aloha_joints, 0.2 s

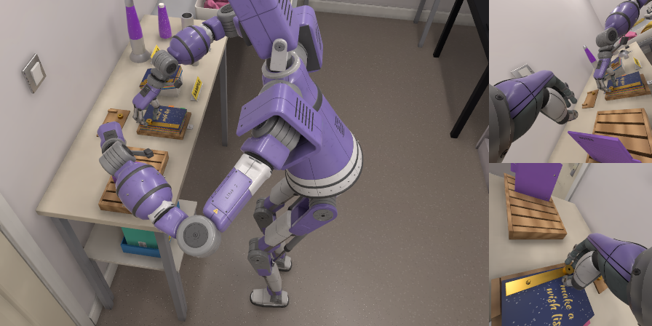R joints 89 50 -88 99 70 -43 7, 519 -127 908, -1 -1 -100, 70 72 -1, 24, tips 15 27 124, 24 67 125, 6 66 125, -10 40 62. L joints 63 56 -40 107 95 -44 -28, 518 127 1056, 24 -39 -89, -47 75 -46, 13, tips 15 -33 124, 24 -61 125, 7 -61 125, -10 -40 66. Torso joints 476. Base. Camera 27 939 2012, 8 -64 -77, -99 -15 2
[1.106, 0.977, -0.706, 1.874, 1.658, -0.775, -0.496, 0.14, 0.015, -0.033, 0.124, 0.024, -0.061, 0.125, 0.007, -0.061, 0.125, -0.010, -0.040, 0.066, 1.562, 0.865, -1.529, 1.732, 1.219, -0.748, 0.130, 0.25, 0.015, 0.027, 0.124, 0.024, 0.067, 0.125, 0.006, 0.066, 0.125, -0.010, 0.040, 0.062, 0.476, 0.000, 0.000, 0.000]

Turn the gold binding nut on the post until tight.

[1.107, 0.977, -0.706, 1.874, 1.658, -0.775, -0.496, 0.14, 0.015, -0.033, 0.124, 0.024, -0.061, 0.125, 0.006, -0.060, 0.125, -0.010, -0.040, 0.066, 1.570, 0.824, -1.501, 1.576, 1.639, -0.799, -0.523, 0.26, 0.015, 0.027, 0.124, 0.023, 0.067, 0.125, 0.006, 0.066, 0.125, -0.010, 0.040, 0.065, 0.476, 0.000, 0.000, 0.000]
